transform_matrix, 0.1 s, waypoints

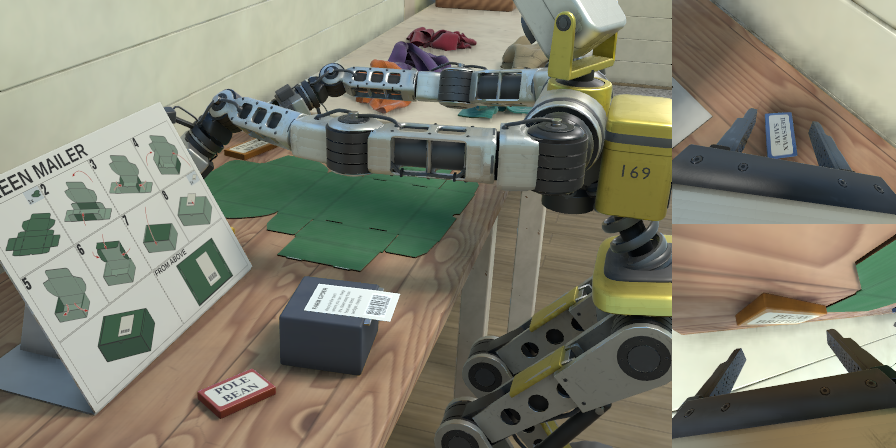R 753 -239 54, 72 52 -47, -58 81 0, 110. L 739 219 59, 60 37 -71, 51 -86 0, 71. Base. Camera -52 1407 612, 32 -86 -40, -94 -35 0
right matrix: -0.376 -0.584 0.719 0.753 -0.275 0.812 0.515 -0.239 -0.885 -0.004 -0.466 0.054; gripper: 0.110
left matrix: 0.609 0.515 0.603 0.739 0.362 -0.857 0.365 0.219 0.705 -0.004 -0.709 0.059; gripper: 0.071
base: 0.000 0.000 0.000

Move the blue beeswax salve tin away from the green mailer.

right matrix: -0.377 -0.582 0.720 0.754 -0.272 0.813 0.515 -0.239 -0.885 -0.001 -0.465 0.040
left matrix: 0.609 0.503 0.613 0.739 0.355 -0.864 0.357 0.219 0.709 0.000 -0.705 0.042
